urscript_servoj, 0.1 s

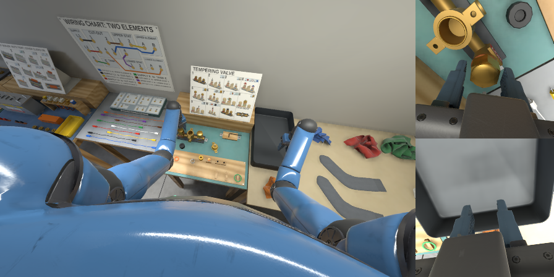R joints 18 20 87 0 -107 -18, 530 -361 141, 0 0 -100, 0 -100 0, 36. L joints 9 25 69 0 -93 -146, 579 295 82, 0 0 -100, -68 73 0, 52. Torso joints 758. Base. Head 11 60. Camera 96 12 882, 49 9 -87, 19 -98 0
servoj([0.3118, 0.3475, 1.5155, -0.0001, -1.8660, -0.3113]) # right
rq_move(158) # right
servoj([0.1582, 0.4326, 1.1975, -0.0010, -1.6296, -2.5473]) # left
rq_move(115) # left
set_torso([0.758])
set_base([0.000, 0.000, 0.0000])
set_head([0.1883, 1.0503])

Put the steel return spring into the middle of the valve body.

servoj([0.3118, 0.3471, 1.5166, 0.0000, -1.8665, -0.3113]) # right
servoj([0.1572, 0.4266, 1.2498, -0.0011, -1.6759, -2.5419]) # left
set_head([0.1865, 1.0500])
